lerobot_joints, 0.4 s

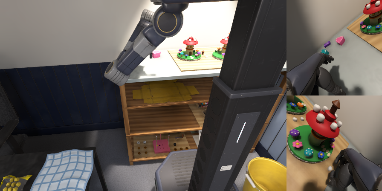R joints 86 65 -83 84 76 -58 -20, 488 -450 894, 0 0 -100, 98 21 0, 13, tips 17 27 107, 17 67 108, 6 44 74, -10 41 66, -22 39 59. L joints 71 46 -73 130 36 -98 32, 407 233 975, 0 0 -100, -100 0 0, 96, tips 15 12 123, 21 -106 124, 4 -106 125, -13 -107 122, -28 -104 102. Torso joints 585. Base. Camera -532 367 1303, 83 -8 -55, -11 -99 -3
{"right_j1.pos": 86.1, "right_j2.pos": 64.8, "right_j3.pos": -83.2, "right_j4.pos": 83.7, "right_j5.pos": 76.0, "right_j6.pos": -58.0, "right_j7.pos": -19.8, "right_grip.pos": 14, "right_thumb_x.pos": 17.4, "right_thumb_y.pos": 27.3, "right_thumb_z.pos": 106.7, "right_index_x.pos": 17.3, "right_index_y.pos": 67.0, "right_index_z.pos": 108.0, "right_middle_x.pos": 6.3, "right_middle_y.pos": 43.7, "right_middle_z.pos": 74.3, "right_ring_x.pos": -9.6, "right_ring_y.pos": 40.5, "right_ring_z.pos": 65.9, "right_little_x.pos": -21.5, "right_little_y.pos": 39.2, "right_little_z.pos": 59.4, "left_j1.pos": 71.1, "left_j2.pos": 45.8, "left_j3.pos": -73.1, "left_j4.pos": 130.2, "left_j5.pos": 36.1, "left_j6.pos": -97.5, "left_j7.pos": 32.2, "left_grip.pos": 100, "left_thumb_x.pos": 15.0, "left_thumb_y.pos": 12.0, "left_thumb_z.pos": 123.1, "left_index_x.pos": 21.1, "left_index_y.pos": -105.7, "left_index_z.pos": 124.2, "left_middle_x.pos": 4.0, "left_middle_y.pos": -106.2, "left_middle_z.pos": 125.3, "left_ring_x.pos": -12.6, "left_ring_y.pos": -106.9, "left_ring_z.pos": 121.5, "left_little_x.pos": -28.2, "left_little_y.pos": -104.4, "left_little_z.pos": 102.2, "t1.pos": 584.9, "forward.pos": 0.0, "left.pos": 0.0, "turn_left.pos": 0.0}

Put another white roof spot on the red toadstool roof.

{"right_j1.pos": 86.1, "right_j2.pos": 61.9, "right_j3.pos": -84.5, "right_j4.pos": 81.9, "right_j5.pos": 74.4, "right_j6.pos": -55.9, "right_j7.pos": -21.7, "right_grip.pos": 13, "right_thumb_x.pos": 17.4, "right_thumb_y.pos": 27.1, "right_thumb_z.pos": 106.6, "right_index_x.pos": 17.2, "right_index_y.pos": 67.2, "right_index_z.pos": 108.0, "right_middle_x.pos": 6.3, "right_middle_y.pos": 43.5, "right_middle_z.pos": 74.2, "right_ring_x.pos": -9.7, "right_ring_y.pos": 40.5, "right_ring_z.pos": 66.1, "right_little_x.pos": -20.9, "right_little_y.pos": 39.2, "right_little_z.pos": 58.9, "left_j1.pos": 71.1, "left_j2.pos": 45.8, "left_j3.pos": -73.1, "left_j4.pos": 130.2, "left_j5.pos": 36.1, "left_j6.pos": -97.5, "left_j7.pos": 32.2, "left_grip.pos": 100, "left_thumb_x.pos": 15.0, "left_thumb_y.pos": 12.0, "left_thumb_z.pos": 123.1, "left_index_x.pos": 21.1, "left_index_y.pos": -105.7, "left_index_z.pos": 124.2, "left_middle_x.pos": 4.0, "left_middle_y.pos": -106.2, "left_middle_z.pos": 125.3, "left_ring_x.pos": -12.6, "left_ring_y.pos": -106.9, "left_ring_z.pos": 121.5, "left_little_x.pos": -28.2, "left_little_y.pos": -104.4, "left_little_z.pos": 102.2, "t1.pos": 584.9, "forward.pos": 0.0, "left.pos": 0.0, "turn_left.pos": 0.0}
